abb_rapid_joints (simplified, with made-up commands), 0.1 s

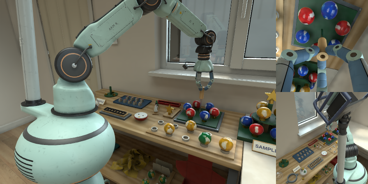R joints 35 41 76 5 56 -24, 482 -345 180, 1 -2 -100, 97 -22 1, 15, tips 0 -14 146, 13 9 146, -15 8 147. Torso joints 267. Base. Camera -394 -516 450, 79 52 -32, 54 -84 -4
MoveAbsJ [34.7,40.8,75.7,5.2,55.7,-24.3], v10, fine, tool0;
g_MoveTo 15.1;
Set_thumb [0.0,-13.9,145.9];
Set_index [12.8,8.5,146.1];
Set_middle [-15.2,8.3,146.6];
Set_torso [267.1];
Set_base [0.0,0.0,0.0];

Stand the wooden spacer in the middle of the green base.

MoveAbsJ [34.3,43.1,76.8,4.8,52.0,-23.9], v200, fine, tool0;
g_MoveTo 0.4;
Set_thumb [0.0,-2.9,140.1];
Set_index [-2.5,0.5,137.8];
Set_middle [2.6,-1.0,136.6];
Set_base [-0.1,-0.1,0.0];
